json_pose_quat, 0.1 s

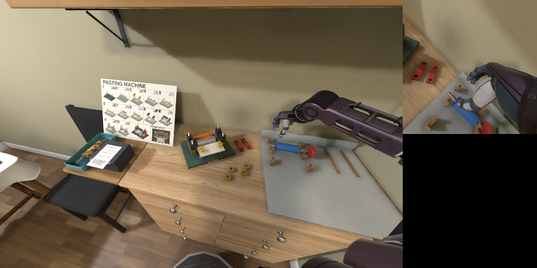R 502 -405 154, 0 0 -100, 97 -24 0, 47, tips 13 10 104, 20 69 105, 5 70 105, -9 34 55, -18 33 49. Base. Camera 133 -16 527, 72 -12 -68, -16 -99 0
{"arm": {"position": [0.502, -0.405, 0.154], "rotation": [0.002, -0.786, -0.618, 0.000], "gripper": 0.047, "thumb": [0.013, 0.010, 0.104], "index": [0.020, 0.069, 0.105], "middle": [0.005, 0.070, 0.105], "ring": [-0.009, 0.034, 0.055], "little": [-0.018, 0.033, 0.049]}, "base": [0.000, 0.000, 0.000]}

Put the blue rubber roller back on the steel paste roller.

{"arm": {"position": [0.493, -0.440, 0.148], "rotation": [0.002, -0.804, -0.594, 0.000], "gripper": 0.054, "thumb": [0.013, 0.006, 0.104], "index": [0.020, 0.072, 0.105], "middle": [0.005, 0.073, 0.105]}}
